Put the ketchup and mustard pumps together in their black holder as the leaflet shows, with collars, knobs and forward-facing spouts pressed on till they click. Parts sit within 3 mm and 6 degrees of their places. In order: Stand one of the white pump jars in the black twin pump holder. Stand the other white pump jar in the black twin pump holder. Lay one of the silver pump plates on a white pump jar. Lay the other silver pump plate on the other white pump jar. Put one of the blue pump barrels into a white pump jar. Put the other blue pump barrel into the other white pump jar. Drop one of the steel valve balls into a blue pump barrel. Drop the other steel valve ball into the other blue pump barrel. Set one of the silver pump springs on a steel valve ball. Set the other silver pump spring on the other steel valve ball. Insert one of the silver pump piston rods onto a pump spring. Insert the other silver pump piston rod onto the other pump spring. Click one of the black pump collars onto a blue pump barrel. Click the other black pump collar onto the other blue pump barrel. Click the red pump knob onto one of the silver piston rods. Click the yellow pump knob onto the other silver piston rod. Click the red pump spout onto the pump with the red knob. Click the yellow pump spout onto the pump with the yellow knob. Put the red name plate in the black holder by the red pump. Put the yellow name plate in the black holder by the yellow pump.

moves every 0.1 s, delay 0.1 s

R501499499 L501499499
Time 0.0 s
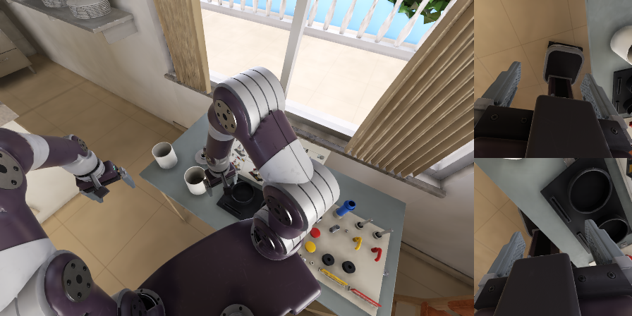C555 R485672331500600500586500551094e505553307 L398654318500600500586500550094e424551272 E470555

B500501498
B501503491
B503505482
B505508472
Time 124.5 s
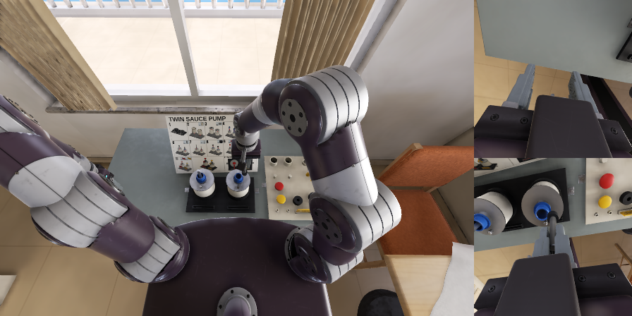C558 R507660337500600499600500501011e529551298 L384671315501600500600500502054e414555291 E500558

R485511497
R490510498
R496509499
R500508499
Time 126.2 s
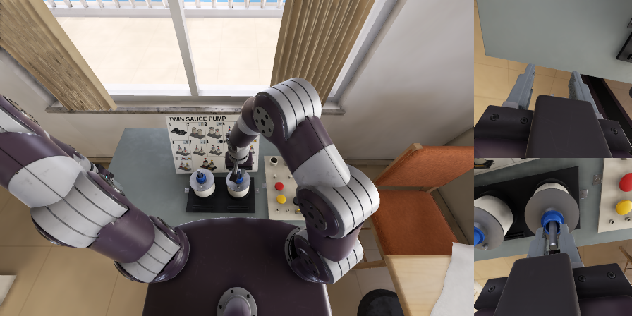C558 R501677337501600500600499501022e521561306 L384671315501600500600499502054e415555291 E500558

hold
hold
hold
R501486499
R502472499
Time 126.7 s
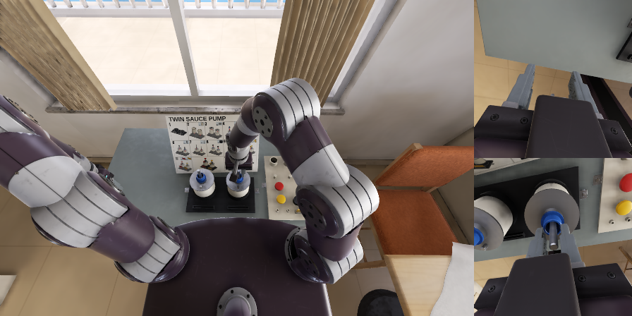C558 R501677337501600500600499501024e521562307 L384671315501600500600499502054e415555291 E500558

R508467498
R517471496
R529484494
R539499492499500500534
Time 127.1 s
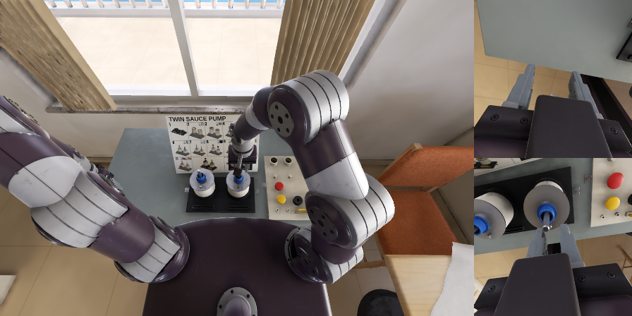C558 R505665336500600501600500501024e526554301 L384671315501600500600499503054e415555291 E500558

R545515490
R546525490
R545531489
R545533490
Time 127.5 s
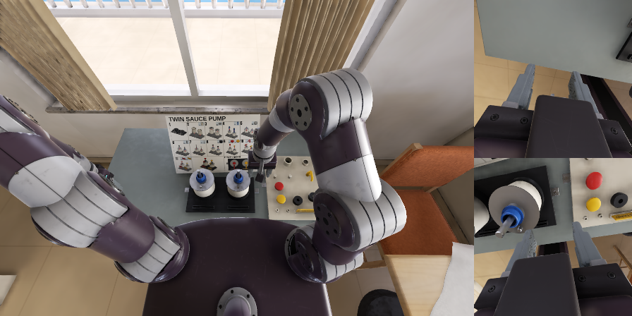C558 R523672333500600499600500501058e534554302 L384671315501600500600499503054e414555291 E500558

R545534489
R544534489
R544534489
R544534490
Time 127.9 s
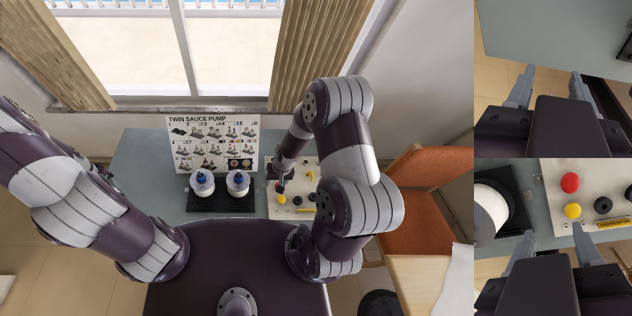C558 R541687330500600499600500501058e542562311 L384671315501600500600499503054e414555291 E500558

R544534490501500500500
R543533490
R542531492
R540529494
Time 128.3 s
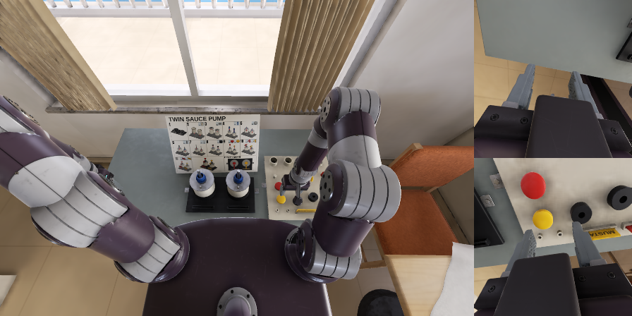C558 R559701326500600499600500501058e557574319 L384671315501600500600499502054e414555291 E500558

R532522494
R523515496
R513507499
hold
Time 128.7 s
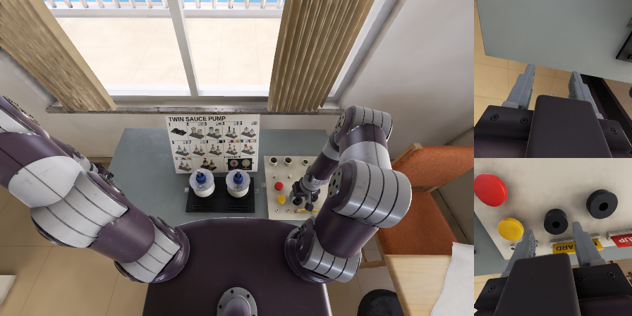C558 R570710324500600500600500501058e568584316 L383670315500600500600500503054e414555291 E500558

hold
hold
R501510500
R502520501
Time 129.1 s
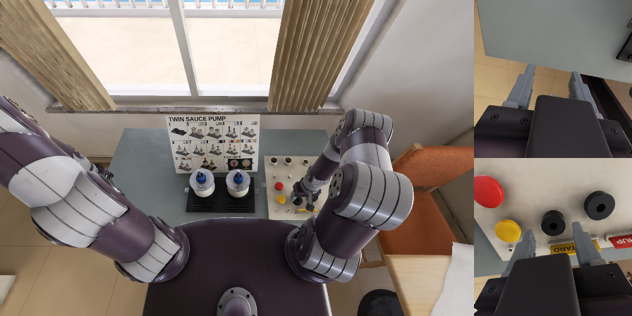C558 R571711324501600500600499501058e568585315 L384671315500600500600500502054e414555291 E500558

R502523500
R501518500
R500510499
R500503499
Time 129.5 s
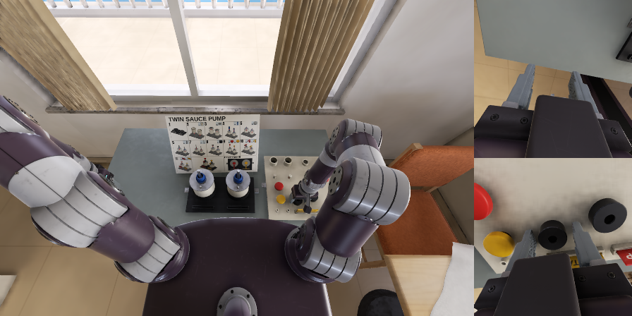C558 R571719325500600500600500501058e568593315 L384670315500600500600500503054e414555291 E500558

hold
R501499499500500500460
R501499499500500500460
R500499499500500500460
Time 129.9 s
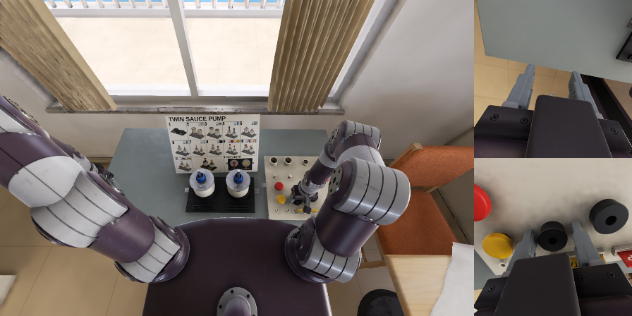C558 R572720325501600500600499501042e568594315 L384671315500600500600500502054e414555291 E500558

R500500499500500500490
R500500499500500500490
R501500499500500500490
hold
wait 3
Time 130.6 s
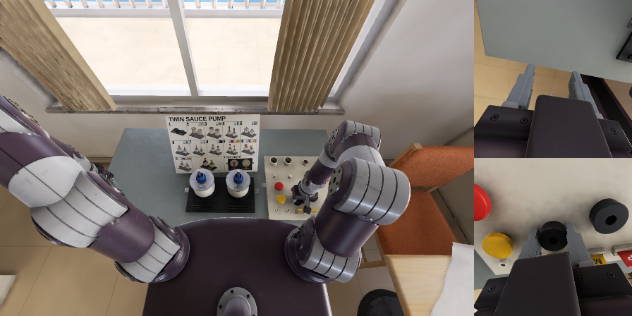C558 R572720325501600500600499501041e569594315 L384671315500600500600500502054e414555291 E500558

hold
R499484500
R495468501
R483459503
R470460503
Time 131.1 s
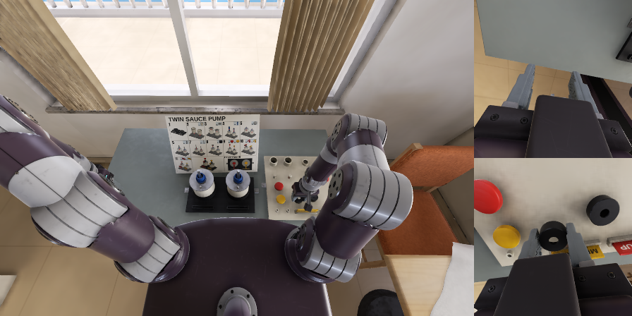C558 R570711325501600500600499501041e567588315 L383670315500600500600500502054e414555291 E500558

R461461505
R456464505
R454466505
R453466505
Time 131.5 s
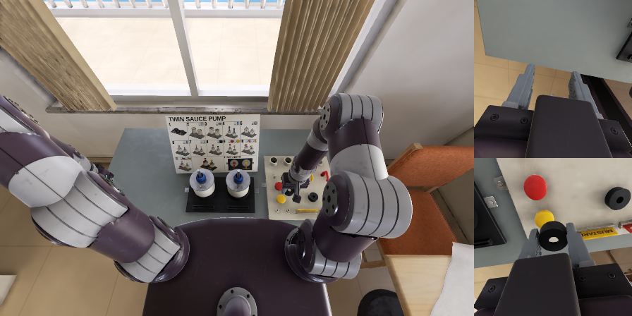C558 R554695328501600500600499501041e554572313 L384671315500600500600500502054e414555291 E500558

R452465506500500501500
R452464506
R453464506
R453464507
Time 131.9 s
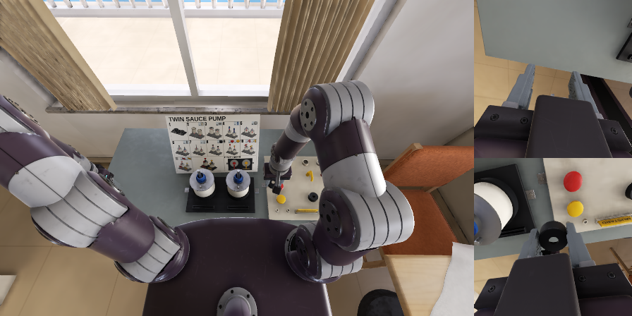C558 R536683330502600501600498501041e540561306 L384671315500600500600500503054e414555291 E500558

R452466508
R451467508
R449472507
R446478508
